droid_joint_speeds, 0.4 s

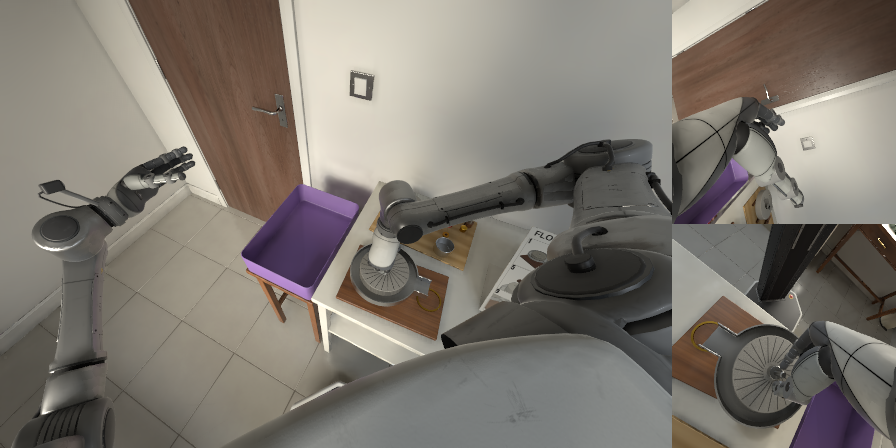R joints 37 72 -73 132 65 -67 -62, 409 -319 160, 29 -33 -90, -58 68 -44, 11, tips 15 32 134, 17 70 135, 7 47 80, -11 43 71. L joints 24 19 -2 85 -87 50 -136, 676 95 445, 0 -99 17, -96 5 29, 104, tips 9 10 133, 25 -112 135, 7 -113 135, -11 -113 131. Torso joints 922. Camera 124 -32 814, 56 -25 -79, -41 -91 0

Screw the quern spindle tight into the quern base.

[0.22, 0.03, -0.34, 0.09, -0.06, -0.22, -1.82, 0.90, 0.000, 0.000, 0.000, 0.000, 0.000, 0.000, 0.000, 0.000, 0.000, 0.000, 0.000, 0.000, 0.00, 0.00, 0.00, 0.00, 0.00, 0.00, 0.00, 0.00, 0.000, 0.000, 0.000, 0.000, 0.000, 0.000, 0.000, 0.000, 0.000, 0.000, 0.000, 0.000, 0.000]
